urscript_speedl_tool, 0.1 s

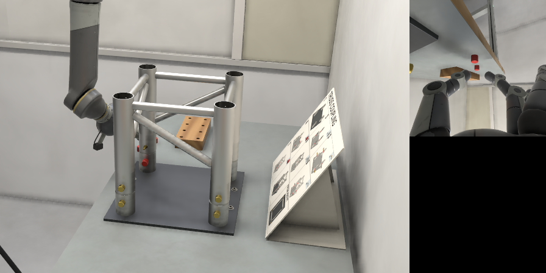R -190 719 1603, 44 64 63, -79 -5 61, 30, tips 0 -28 176, 30 124 157, 0 26 178, -30 123 159. Base. Camera 775, 2 41 91, 100 -4 0

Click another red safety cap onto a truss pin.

speedl(in_tool([0.021, 0.002, 0.018, 0.02, -0.02, 0.03]), a=5)
rq_move(205)
set_thumb([0.000, 0.000, 0.000])
set_index([0.000, 0.000, 0.000])
set_middle([0.000, 0.000, 0.000])
set_ring([0.000, 0.000, 0.000])
set_base([0.000, 0.000, 0.00])
